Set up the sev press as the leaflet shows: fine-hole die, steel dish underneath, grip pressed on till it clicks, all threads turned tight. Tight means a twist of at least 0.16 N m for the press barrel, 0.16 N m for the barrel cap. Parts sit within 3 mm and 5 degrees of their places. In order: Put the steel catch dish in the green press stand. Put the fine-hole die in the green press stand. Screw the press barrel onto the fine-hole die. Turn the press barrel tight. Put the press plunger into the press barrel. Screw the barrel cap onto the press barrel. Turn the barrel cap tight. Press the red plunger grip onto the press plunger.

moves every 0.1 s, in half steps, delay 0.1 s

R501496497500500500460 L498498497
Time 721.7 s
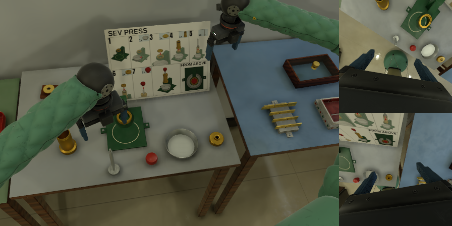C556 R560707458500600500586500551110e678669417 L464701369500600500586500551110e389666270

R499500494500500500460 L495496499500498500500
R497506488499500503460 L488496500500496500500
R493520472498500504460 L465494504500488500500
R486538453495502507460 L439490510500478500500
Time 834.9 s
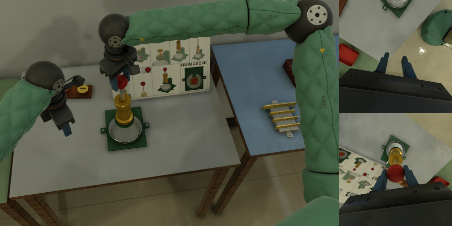C556 R473698409500600500438500422044e599629411 L435702370500600500559500419036e385670256

R505510497e487510505
R503512498e484510505
R502512499e485514506
R502514499e486516508
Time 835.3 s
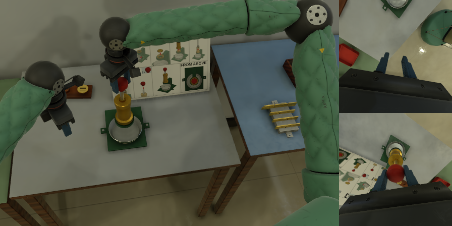C556 R473700409500600500438500422044e599630411 L435702370500600500559500419036e385670256

R504514500e486516508
R504512500e486516508
R503516498e484518509
R502520499e484518509
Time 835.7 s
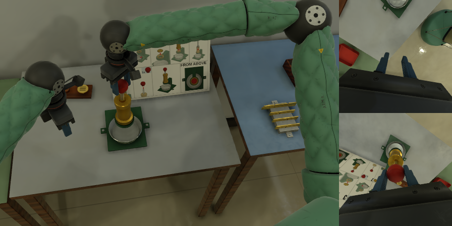C556 R473702409500600500438500422044e599630412 L435702370500600500559500419036e385670256

R503522501e484518509
Re486518508
hold
hold
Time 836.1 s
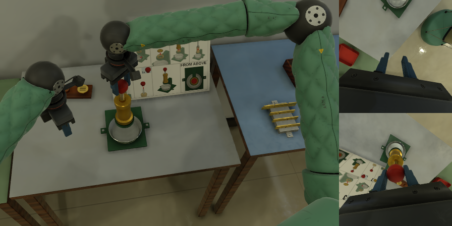C556 R473703409500600501438500422044e599631412 L435702370500600500559500419036e385670257

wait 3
R503518498
R503516498
R503506498
R503496498
R503488498
R505480497
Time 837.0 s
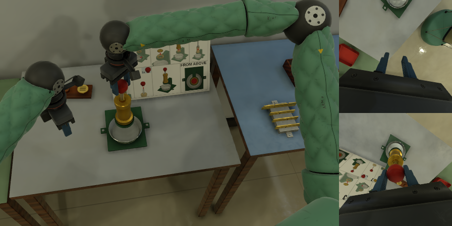C556 R473703409500600500438500422044e599631412 L435702370500600500559500419036e385670257

R505480497
R503486498
hold
hold
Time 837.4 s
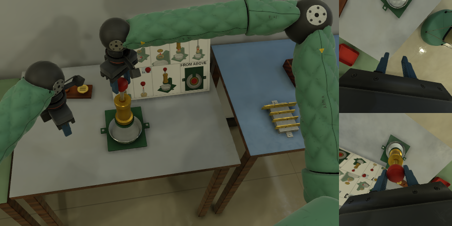C556 R473700409500600500438500422044e599630411 L435702370500600500559500419036e385670256

hold
hold
hold
R504498500
R504502500
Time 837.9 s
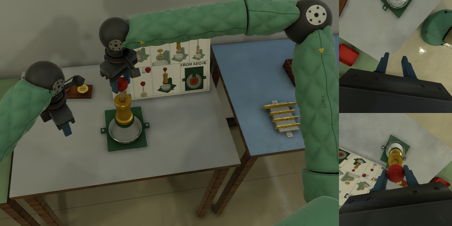C556 R473700409500600500438500422044e599630411 L435702370500600500559500419036e385670256

R503506498
R503506498
R502506499
hold
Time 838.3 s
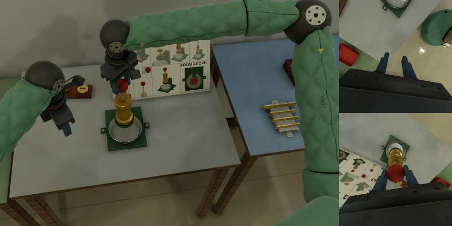C556 R473702409500600500438500422044e599630412 L435702370500600500559500419036e385670256

R503498498
hold
hold
hold
R504498500500498500523
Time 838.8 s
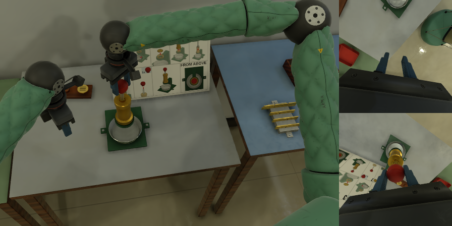C556 R473703409500600500438500422044e599631412 L435702370500600500559500419036e385670256

hold
hold
R502498499
hold
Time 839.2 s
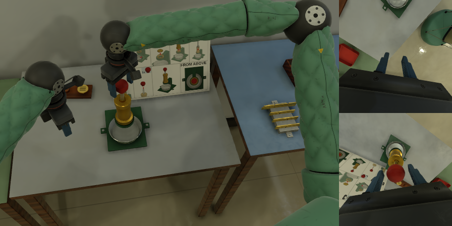C556 R473703409500600500438500421067e599631412 L435702370500600500559500419036e385670256

hold
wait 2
R503490498
R503482498
R503462501
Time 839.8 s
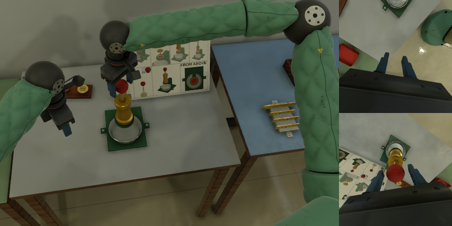C556 R473702409500600500438500421067e599631412 L435702370500600500559500419036e385670256

R507444500e495488491
R530438503e518484492
R560444507e546490499
R586462512e567500507
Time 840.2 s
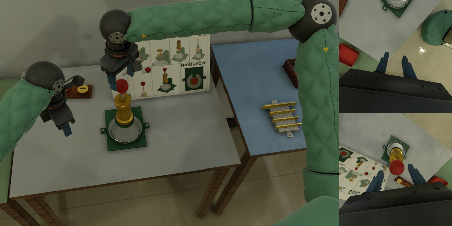C556 R477691410500600500438500421067e607626409 L435702370500600500559500419036e385670256

R600474516e579506509
R603480518e584510509
R594480514e577510506
R575484509e558510503
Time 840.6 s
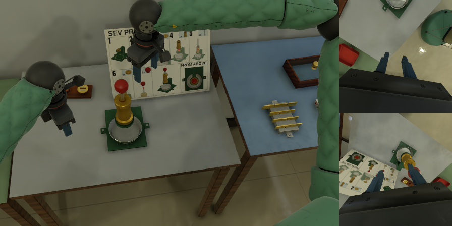C556 R495686413500600501438500421067e622626410 L435702370500600500559500419036e385670256

R554488505
R530492503
R513496502
R504498500
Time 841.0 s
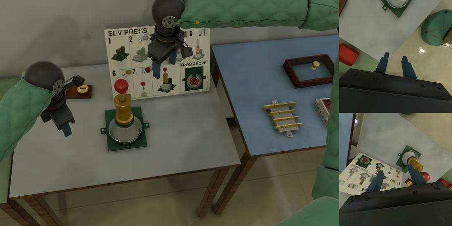C556 R507684415500600500438500421067e634627410 L435702370500600500559500419036e385670256

R504498500
hold
hold
hold
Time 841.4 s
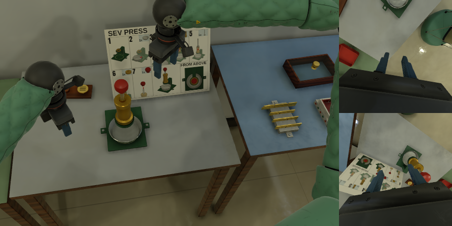C556 R507684415500600500438500421067e634627410 L435702370500600500559500419036e385670256

hold
hold
hold
hold
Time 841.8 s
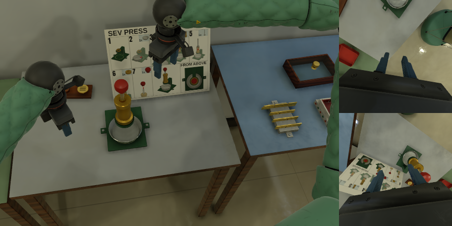C556 R507684415500600500438500421067e634627410 L435702370500600500559500419036e385670256

hold
hold
hold
hold
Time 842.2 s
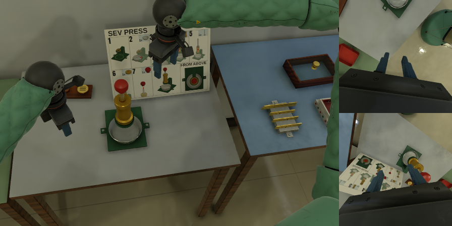C556 R507684415500600500438500421067e634627410 L435702370500600500559500419036e385670256

done
